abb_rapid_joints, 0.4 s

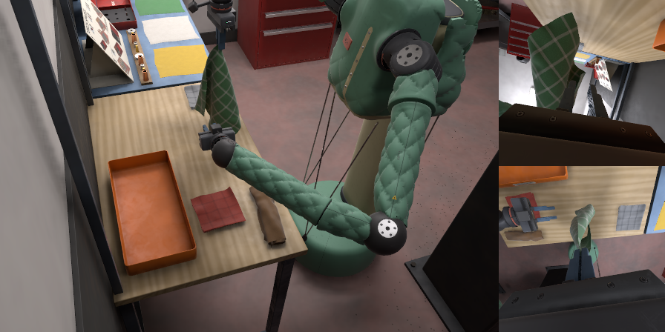R joints 122 33 -103 114 -64 84 69, 634 -26 1276, 0 0 -100, 14 -99 0, 2. L joints 50 52 -59 112 124 -44 -61, 700 85 1033, 0 -95 -31, 100 0 0, 24. Torso joints 733. Base. Camera 966 1176 2011, -25 -65 -72, -95 31 5
T_ROB_R: MoveAbsJ [121.6,33.0,-102.7,114.5,-64.5,84.3,69.0], vmax, fine, tool0;
T_ROB_R: g_MoveTo 1.9;
T_ROB_L: MoveAbsJ [50.1,52.3,-59.5,111.7,123.8,-44.4,-61.2], vmax, fine, tool0;
T_ROB_L: g_MoveTo 23.6;
Set_torso [732.8];
Set_base [0.0,0.0,0.0];

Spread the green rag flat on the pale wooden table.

T_ROB_R: MoveAbsJ [121.6,33.0,-102.7,114.5,-64.4,84.3,69.1], vmax, fine, tool0;
T_ROB_R: g_MoveTo 0.2;
T_ROB_L: MoveAbsJ [51.1,48.7,-61.5,111.5,119.8,-42.2,-57.9], vmax, fine, tool0;
